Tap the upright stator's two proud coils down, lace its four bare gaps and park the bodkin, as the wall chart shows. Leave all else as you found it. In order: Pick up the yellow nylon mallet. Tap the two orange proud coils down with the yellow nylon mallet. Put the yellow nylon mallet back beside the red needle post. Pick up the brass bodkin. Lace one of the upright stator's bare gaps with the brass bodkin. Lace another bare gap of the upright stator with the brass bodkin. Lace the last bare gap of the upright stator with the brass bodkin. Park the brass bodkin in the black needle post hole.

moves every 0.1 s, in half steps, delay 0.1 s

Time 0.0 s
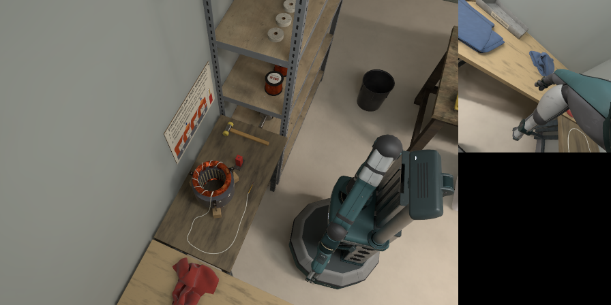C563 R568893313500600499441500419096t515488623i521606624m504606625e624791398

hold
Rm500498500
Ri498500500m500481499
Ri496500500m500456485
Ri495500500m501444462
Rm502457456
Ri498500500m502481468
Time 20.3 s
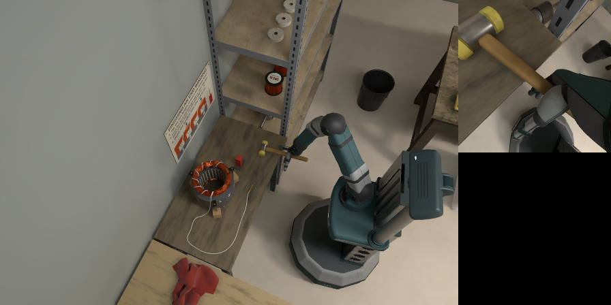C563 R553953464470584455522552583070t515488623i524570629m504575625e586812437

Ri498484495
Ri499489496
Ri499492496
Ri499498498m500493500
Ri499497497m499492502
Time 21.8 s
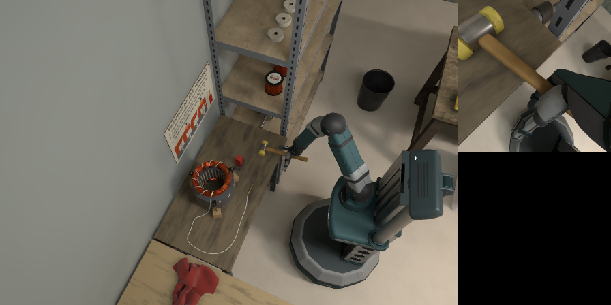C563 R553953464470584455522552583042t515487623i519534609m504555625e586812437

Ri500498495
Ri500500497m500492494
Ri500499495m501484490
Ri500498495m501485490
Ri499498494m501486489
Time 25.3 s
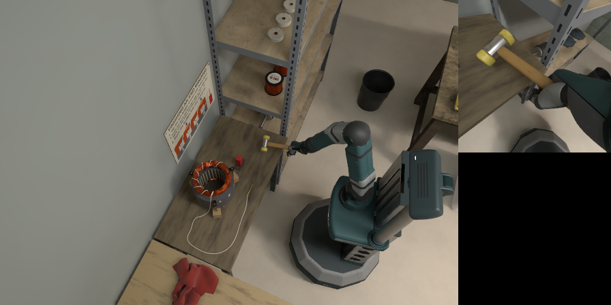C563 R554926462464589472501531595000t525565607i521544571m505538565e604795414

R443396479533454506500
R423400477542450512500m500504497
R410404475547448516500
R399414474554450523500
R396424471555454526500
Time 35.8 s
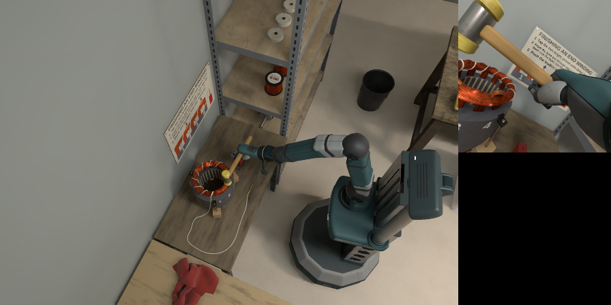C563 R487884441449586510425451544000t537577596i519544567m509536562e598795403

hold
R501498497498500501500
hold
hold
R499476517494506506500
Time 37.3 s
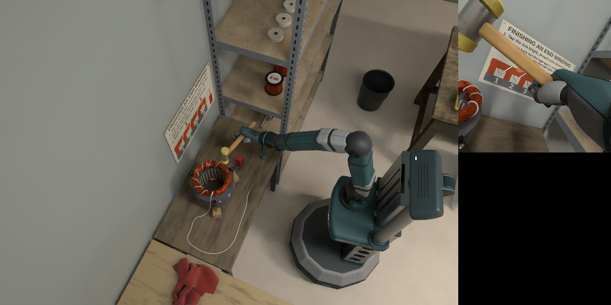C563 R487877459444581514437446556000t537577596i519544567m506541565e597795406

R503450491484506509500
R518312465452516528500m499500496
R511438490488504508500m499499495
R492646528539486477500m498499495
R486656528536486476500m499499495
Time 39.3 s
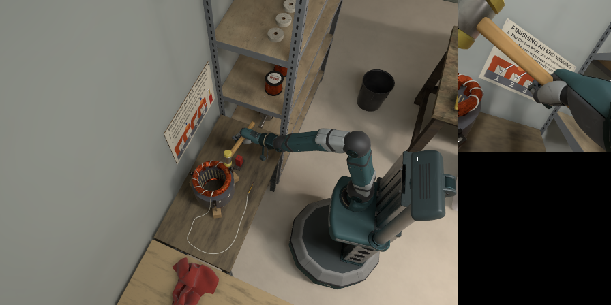C563 R488877459443581516437445555000t537578596i519544566m505538563e597796406

R502454493485504507500m501503499
R518308465452516528500
R511436490484506509500m501506504
R490652528536486476500m501507503
R486658530536486476500m500507503
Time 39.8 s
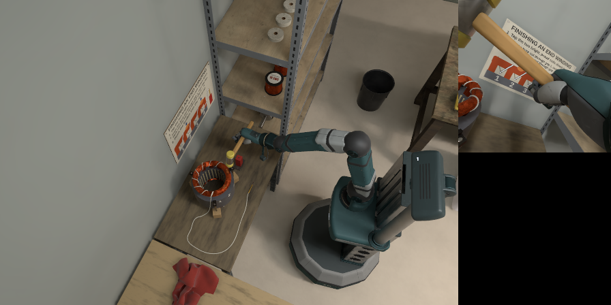C563 R488877459443581516437445555000t537578596i519544566m506538563e597795406

R502452493486504509500m500505501
R518308465453518530500m499502497
R510436491484506509500m499498495
R490652528536486476500m500494496
R486658528m500493496
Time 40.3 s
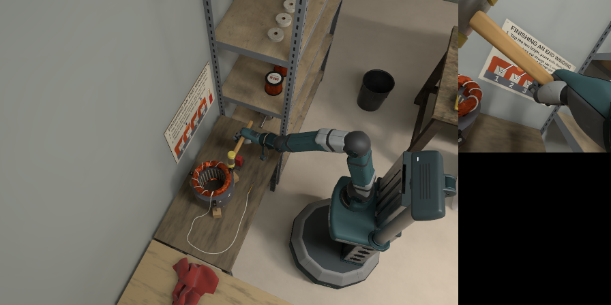C563 R488877459443580516437445555000t537578596i519544566m505544566e597796406

R501452491485504507500m500493496
R521296462449518529500m500496495
R531358471461514515500m500500496
R530498495489502491500m500505499
R527578506507496477500
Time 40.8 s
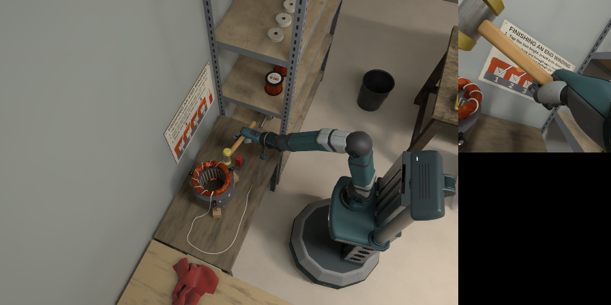C563 R489872458442581512439448559000t537578596i519544566m505535561e601794404

R529578505512494477500m500506504
R523548501508494485500m500506504
Rm500507503
hold
Rm501502499
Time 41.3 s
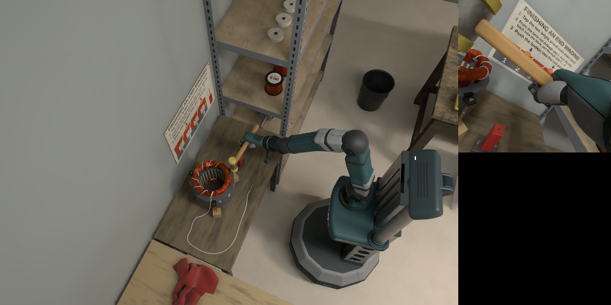C563 R495887459454587516430453554000t537578596i519544567m505543566e598795406

R497494499496500501500m501498496
R483470499492502507500
R468446498486506515500
R459430497483506520500m499496497
R461434496483506518500m498495496
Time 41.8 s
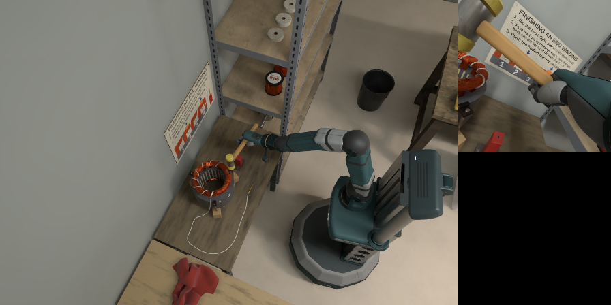C563 R492882460451586513433453557000t537578596i519544567m506542565e599795406

R474456498489504512500
R487500500499498503500
R489610518529486484500m500502499
R483716537559474468500m501506501
R489640525536484480500
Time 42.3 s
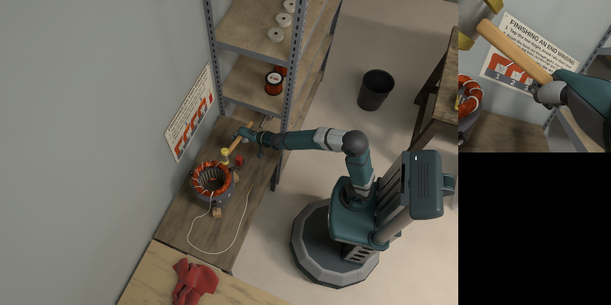C563 R486880461447584514435449556000t537578596i519544566m504537562e594797408

R506426485479508513500m501503502
R521324466456518527500m501504498
R509480495498500501500
R485670532542482474500m501502497
R485604519522490484500m500501496
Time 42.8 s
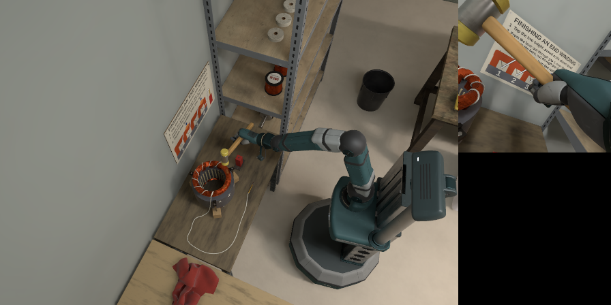C563 R486882461448584516433448554000t537578595i519544566m506541565e593797409

R508386479468512519500m500499496
R531296460452520526500
R536404480475510506500m499499499
R528526501499498484500m498500500
R527570506511492475500m498501501
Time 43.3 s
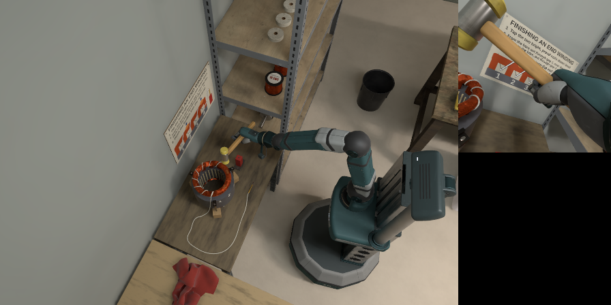C563 R488876459447584510436452560000t537578595i519544566m506540563e599795405

R527554504510492480500m499501501
R517528501m500502501
Rm501502500
hold
hold
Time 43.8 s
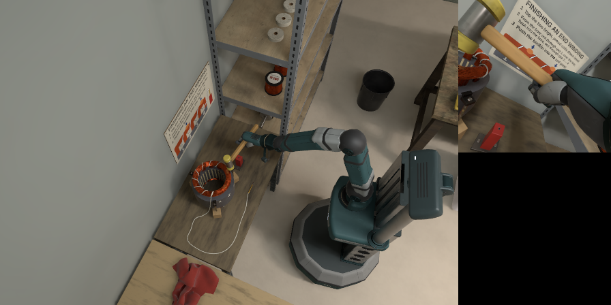C563 R493888461458590515428457554000t537578595i519544567m504541565e597796407

hold
hold
R497498497
hold
hold
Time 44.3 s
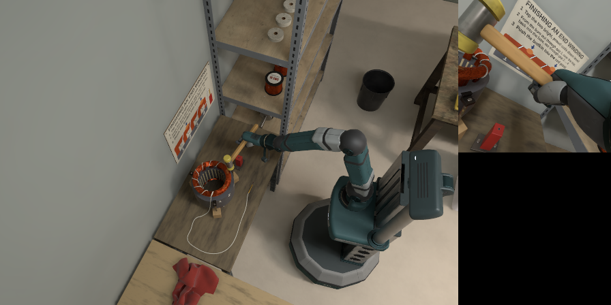C563 R493888461458590515428457554000t537578595i519544567m505541565e596796407

hold
R541500476487504494500
R580506455477508488500
R599510449472512486500
R593518455468516487500
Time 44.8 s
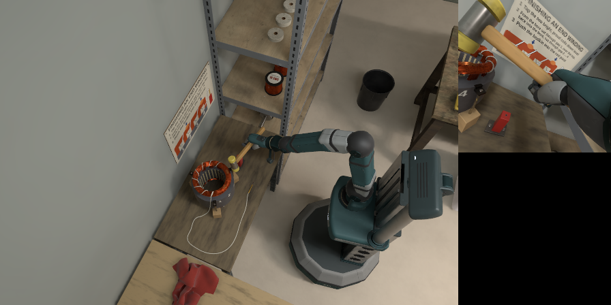C563 R504889455463593508428466560000t537578595i519544567m505541565e602794404

R584526466467520488500
R584530473465526490500
R583536484463534495500
R582544494458544499500
R584554506451556497500
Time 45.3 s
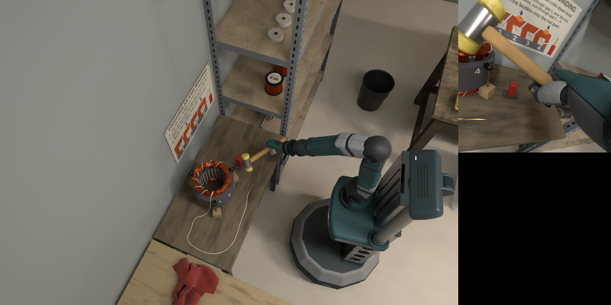C563 R526897448469594488443492582000t537578595i519544567m505541565e615791397

R583562515448564494500
R578572521447568492500
R573576525450570495500
R561580526459566497500
R548584526468558498500
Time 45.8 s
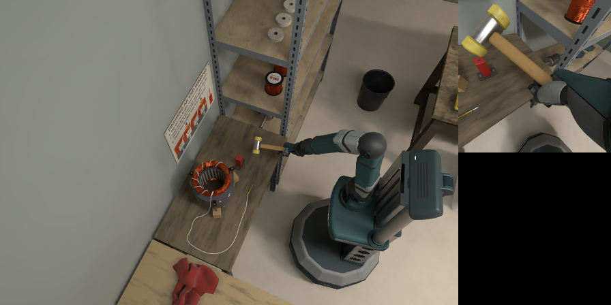C563 R544914451459586468497533594000t537578595i519544567m505541565e612792401

R533588525477546499500m501499498
R519592525481536500500m501498497
R504598526475528487500m501497495
R496600527465520476500
R496580520470514478500m500500496
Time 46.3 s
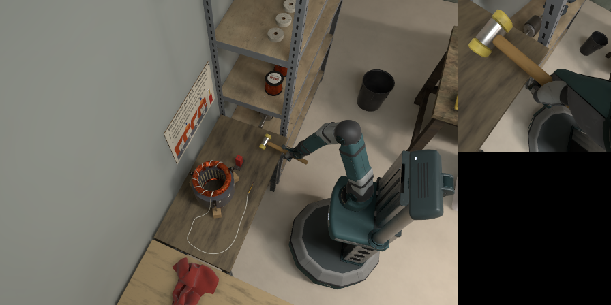C563 R548938456454581464531553579000t537578595i519544567m506538563e595800420

R501554510483508487500m499503498
R505534503
R505528503497500499500
R503522503
R503516501
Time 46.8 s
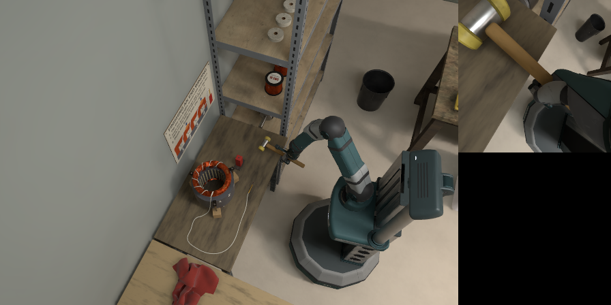C563 R548950458460581457541558570000t537578595i519544566m505540563e584810432

R503508501
hold
Rm501501501
R503500501500498500500m501502502
Rm501502502
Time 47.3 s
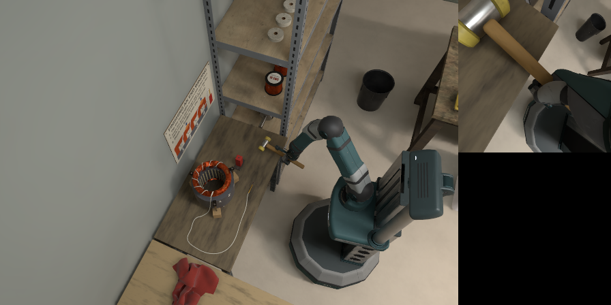C563 R548952458460581457541558571000t537578595i519544566m505540564e583811433

Rm500502501
hold
Rm499501497
R503500503502500499500
R504500505
R506500504m500499498
hold
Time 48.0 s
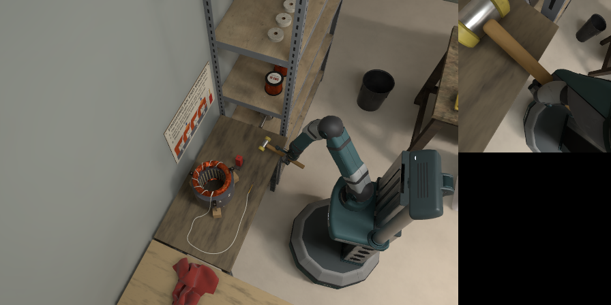C563 R548952458459581457540558571000t537578595i519544566m505541565e583812434

Rm501498497
R503498501
R503498501500500500500t498505495i500501497m501500499
Rt499501499i500500499m500501501
Rt501498501i500501501m499502502
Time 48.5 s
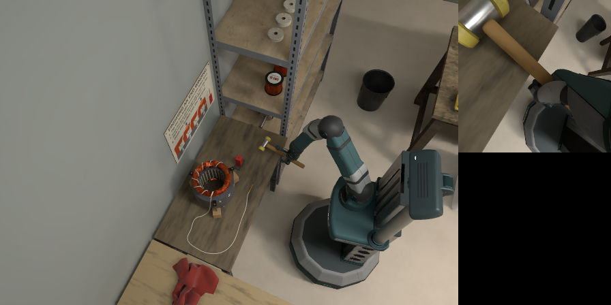C563 R548952458460581457540558571000t537578596i519544566m506539563e583811434

Rt501497501i500502501m499502502
Rt501493505i500502504m499502505
Rt494470520i502505534m500506534
Rt490462523i503524553m499528554
Rt485459521i501541549m499534550
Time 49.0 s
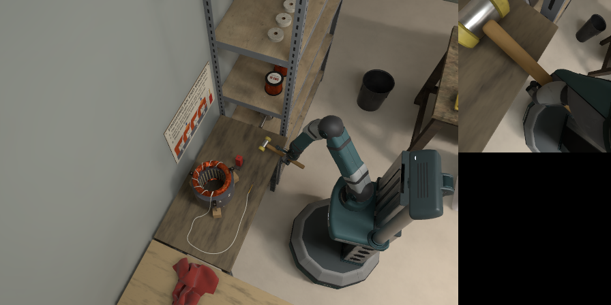C563 R548952458460581457540558571000t539568603i519543576m505539574e583811434

R501500502t485468511i500530525m499529526
Rt490479505i500511506m500514507
Rt491487501i500499500m500506502
Rt494492500m500504501
Ri500501500m500503501
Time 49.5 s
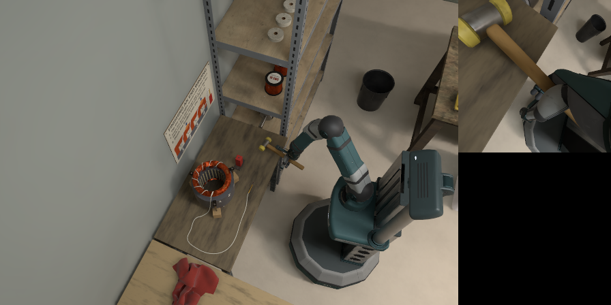C563 R548952458460581457540558571038t520522624i521575625m504573624e583811434

Ri500502501m500502501
Rt499499500
hold
hold
R499500498
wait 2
R503496501
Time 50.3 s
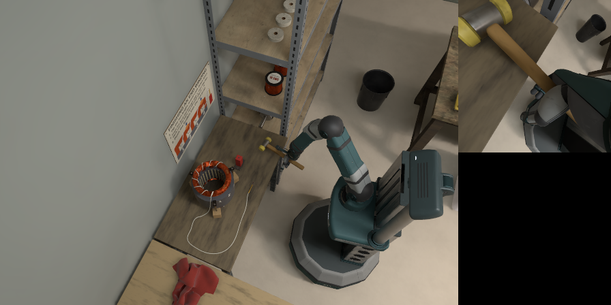C563 R548952458460581457540558571045t516517624i521577626m504577625e583811434

R517478507
R532460515
R543448516503500501500
R549448514505500503500
R551448509513500506500
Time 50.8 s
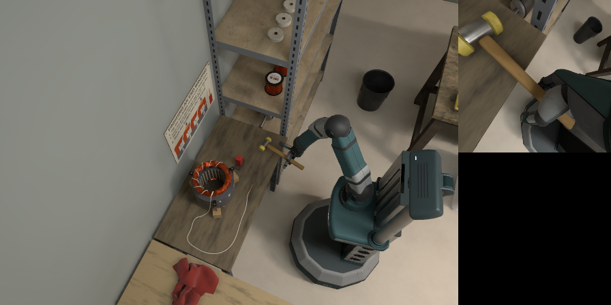C563 R554945460460581458540557572045t516517624i521577626m504577625e590806431

R552450504518500511500
R551458494515500506500
R548468485504500501500
R545476477491498492500
R539480472484496488500
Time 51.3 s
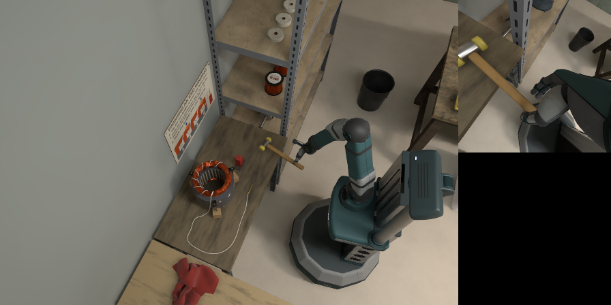C563 R566934461455583467538551577045t516517624i521577626m504577625e603797420

R525488481486496490500
R510496492
hold
hold
Rt500499500i500501500
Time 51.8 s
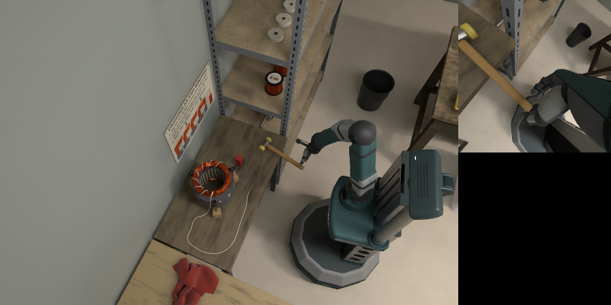C563 R572931456461583459539555574045t516517624i521577626m504577625e607795417

Rt499493501i498508501m500491497
Rt499483501i496518501m501475480
Rt500476500i495521500m502468460
Rt501478498i496520497m501479460
Rm501491473
Rt500494498m501499487
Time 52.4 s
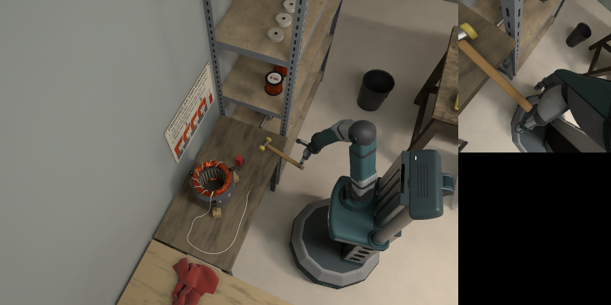C563 R572931457461583459539555574063t515494625i516600626m505545589e607796417

Rm500499493
hold
hold
Rm500500499
hold
hold
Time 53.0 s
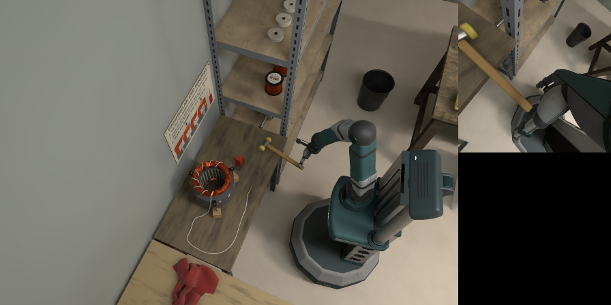C563 R572931457461583459539555574071t515488623i516605624m506544574e607796417

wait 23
R497508497t500518502i500489502
R494516494497498499500
R493520492t500516501i500487501
R494518494497498499500t500511500i500489500
R496518493500498500500t500512500i500490500
R496520495t500514500i500490500
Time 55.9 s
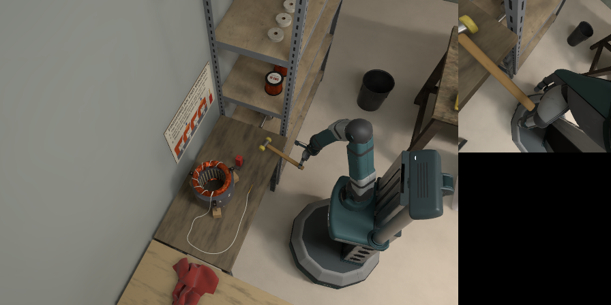C563 R571934455462582458539555574045t515507625i516590626m506544574e604797420

R499520496i500490500
R499520498t500502500i500490500
R500520500t500501500i500495500
R500518500503500501500t500498500
R500512500t500507499i500492499m500500499
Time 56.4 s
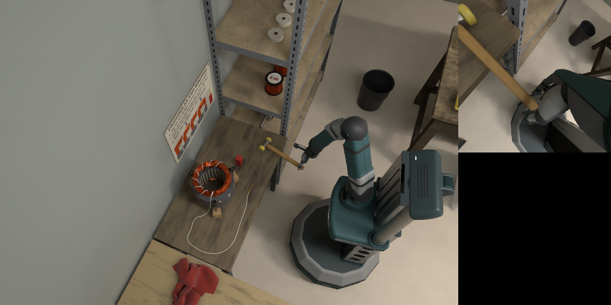C563 R570940454463582458538555574026t515519625i516576626m506544574e601799424

Rt500502500i499497500m501500500
Rt500508498i500491498m500500499
Rt500499500i500501500m500500501
Rt500503500i500495500
Rt500502501
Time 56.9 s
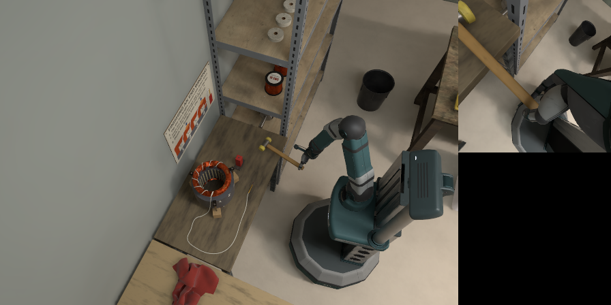C563 R570941454462583459538555574018t515524624i516570625m506544574e600800426

hold
Rt500504500i500499500
Rt500505500
Rt500504499i500495499m500500499
Rt500510498i501487497m500500497
Rt501516495i502481494
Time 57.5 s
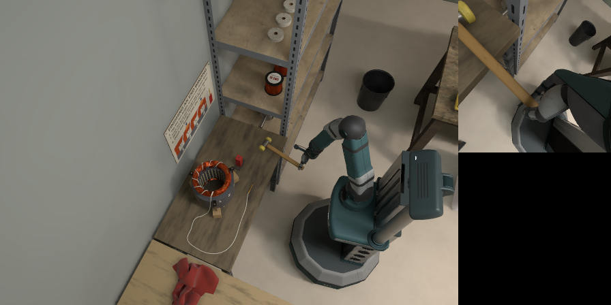C563 R570941454462583459538555574013t515527625i515568626m506544574e600800426

Rt501517495i503481494m500500497
Rt501519494i503481494m500500497
Ri503483495m500500497
R500500500t501507498m500500497
Rt500500501i500501501m500500497
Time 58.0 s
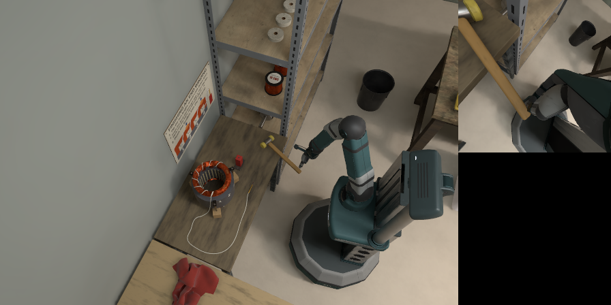C563 R570941454462583459538555574000t516540621i517551621m506544570e600800426

Rt499488503i498507504m500500506
R498496507t499489503
R497496509i499503502m500500506
Ri500497501
hold
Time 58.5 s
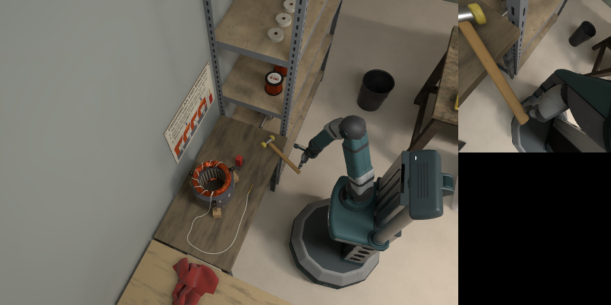C563 R570941455462583458538555574005t515530624i516558625m506544574e600800425

Ri500495500
Rt501505499i501496498
Rt501513497i502490496m500500498
Rt502519495i503485493m500500497
Rt501514496i502489496m500500497
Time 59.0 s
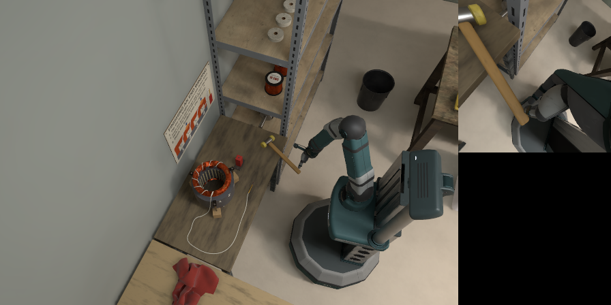C563 R570941456462583459538555574000t515533624i517550624m506544574e600800426

Rt500506498i500496498m500500497
Rt500498500i499503501m500500497
Rt500500501i499504502m500500503
hold
Rt500501501i500501501
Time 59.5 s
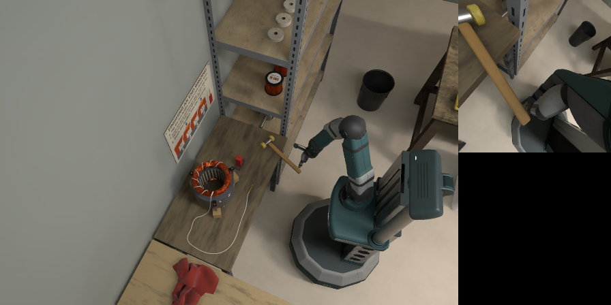C563 R570941456462583459538555574000t515536623i517551625m506544570e600800426

Rt500502501i500499500e494498508
Rt500503501
R500502500t500504501e490494516
Rt500504500e489494518
Rt501508497i501492497m500500499e488492521
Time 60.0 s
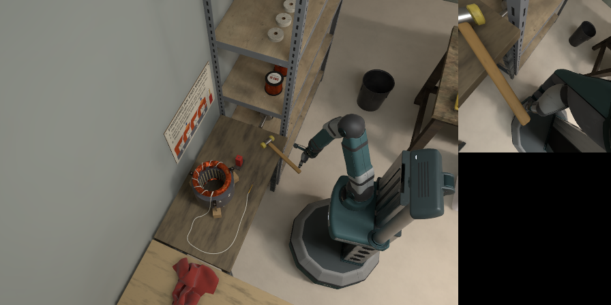C563 R570941455462583458538555574000t515539625i517552626m506544574e599800427

Rt502514494i503485494m500500497e488492521
Rt501508497i502490497e487492523
Rt500504499i500496499m500500497e485492526
Rt500502499m500500497e483492526
Ri499497499m500500497e482492529
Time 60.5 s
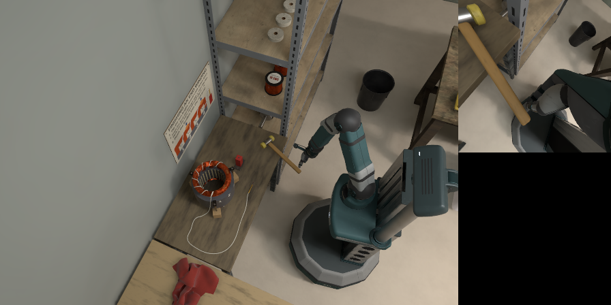C563 R570941455462583458538555574000t515540624i518551625m506544571e596797433

Re481492531
Ri501497499e479492532
Re479494534
Ri501497499e479494534
Re479496534
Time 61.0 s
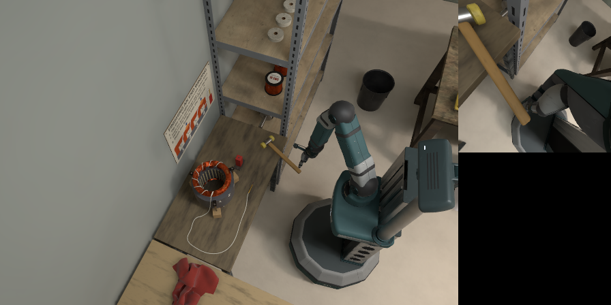C563 R570941455462583458538555574000t515539624i517551625m506544568e591795441

Ri500497499e481496531
Re481496531
Re481498531
Ri501497499e483498531
Re484500528
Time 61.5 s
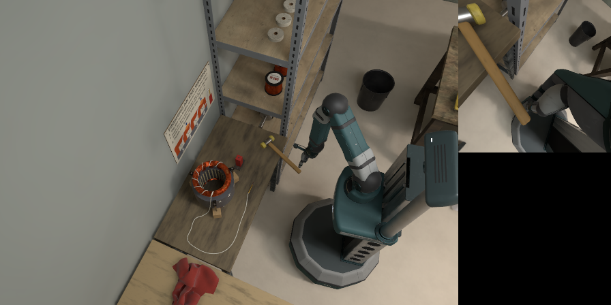C563 R570941455462583458538555574000t515540624i517551626m506544568e585794449

Re485500526
Re485500524
Re487500523
Re487502523
Rt500503499e488502521
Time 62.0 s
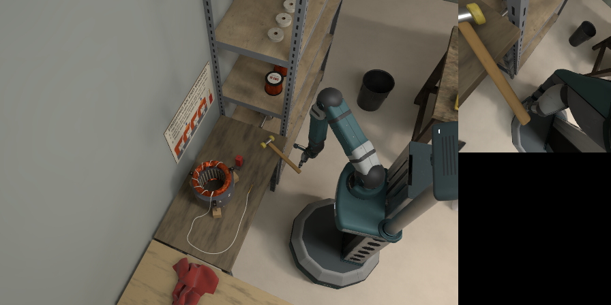C563 R570941455462583458538555574000t515540624i518551626m506544568e581794455

Re489502518
Re491502518
Re490502516
Ri500498499e492502515
Re492502513
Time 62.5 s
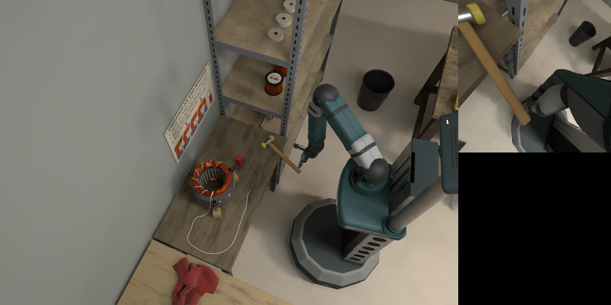C563 R570941455462583458538555574000t515540624i518551625m506544568e578794460

Re494502513
Re493500511
Re495500510
Re495500510
Re497500509
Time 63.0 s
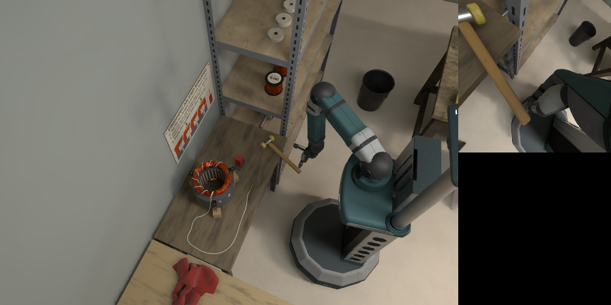C563 R570941455462583458538555574000t515540624i518552625m506544568e576795463

Re496500508
Ri500497499e496502506
Re497500505
R501498502e499500504
Re499500503
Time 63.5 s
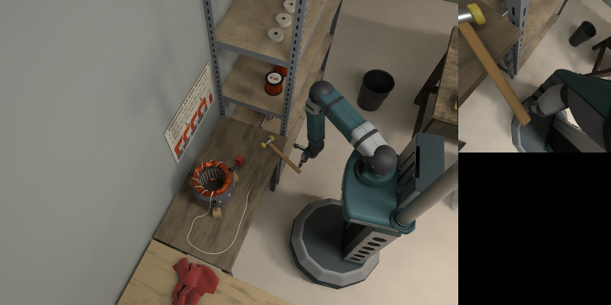C563 R570941455462583458538555574000t515540624i517552625m506544568e575795465

Re499500503
Re499500503
Re499500503
R500498500e499500503
Re499500503
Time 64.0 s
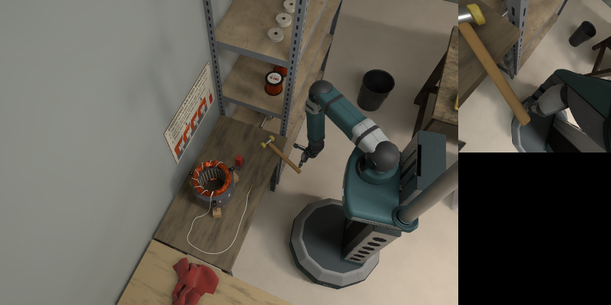C563 R570941456462583458538555574000t515540624i517552625m506544568e575795465

Re501500502
Re501500502
Re501500502
hold
hold
